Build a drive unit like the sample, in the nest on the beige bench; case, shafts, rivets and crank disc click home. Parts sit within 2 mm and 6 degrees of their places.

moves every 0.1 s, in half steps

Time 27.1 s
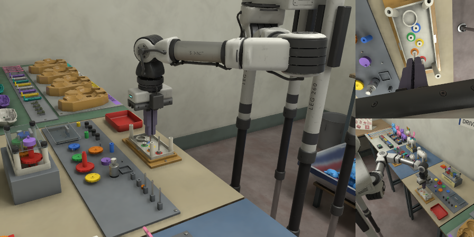C522 R484599466501600500585500553002e568534433

R500510500
R500512500
R500514500
R500512500
R500512500
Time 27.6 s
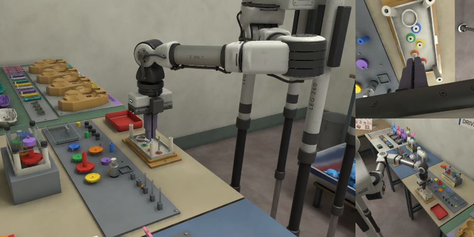C522 R484602465500600499585500553002e568536433

R500514500
R500518500
R500522500
R500522500
hold
R500516500
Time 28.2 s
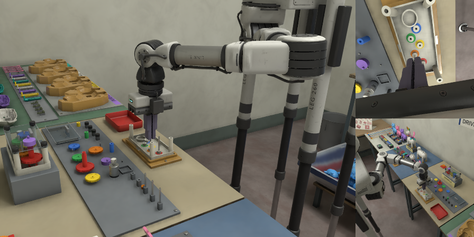C522 R484602465500600499585500553002e568536433

R500512500
R500506500
R500504500
R500502500
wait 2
R500502500500500500514
hold
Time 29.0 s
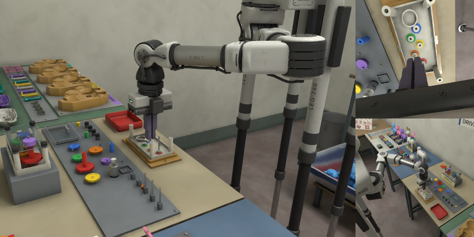C522 R484602465500600500585500553002e568536433

hold
hold
hold
hold
R500494500
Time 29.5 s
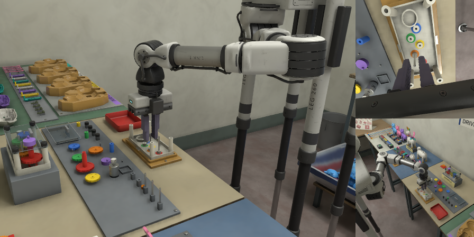C522 R484602465500600500585500553016e568536433

R500484500
R500468496e504492500
R501450489
R502452465
R501472431
